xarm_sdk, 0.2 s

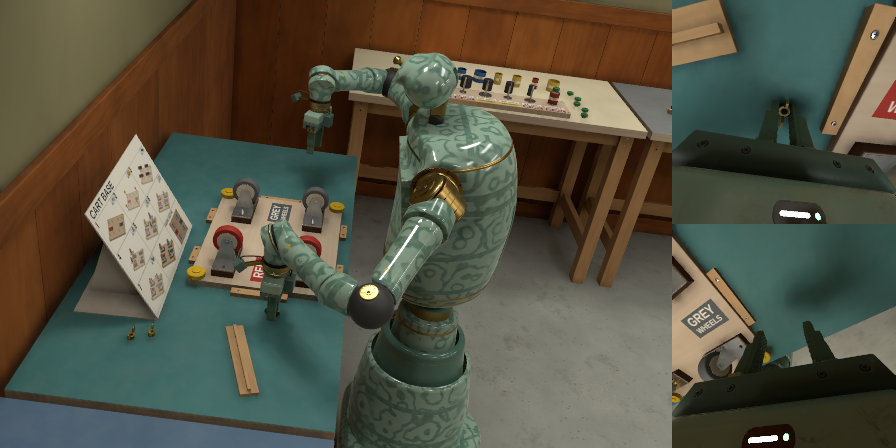R 391 -348 157, 1 0 -100, -30 -96 -1, 52. L 418 306 12, 0 -1 -100, -9 -100 1, 15. Base. Camera 307 1670 1073, -1 -86 -50, -99 -6 12
right.set_servo_cartesian([390.7, -347.5, 157.3, -179.7, -0.5, -17.2])
right.set_gripper_position(400)
left.set_servo_cartesian([418.4, 305.6, 12.1, 179.6, -0.1, -5.1])
left.set_gripper_position(114)
base.move(0.0, 0.0, 0.0)

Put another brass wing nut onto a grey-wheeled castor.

right.set_servo_cartesian([391.3, -346.7, 157.4, -179.8, -0.5, -17.2])
left.set_servo_cartesian([419.7, 305.9, 15.7, 179.6, 0.0, -4.8])
left.set_gripper_position(0)
base.move(0.1, 0.0, 0.0)
